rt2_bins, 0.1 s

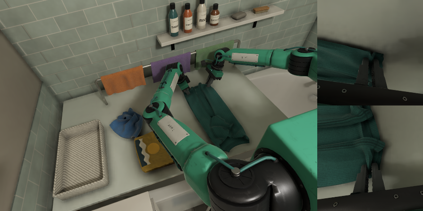R 770 -70 18, 1 34 -94, 100 0 1, 8. L 759 74 19, -1 -35 -94, 100 -1 0, 8. Base. Camera 4 381 820, 66 -10 -74, -29 -95 -13

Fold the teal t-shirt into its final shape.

0 127 128 134 128 128 128 236 127 129 134 128 128 128 236 128 128 128
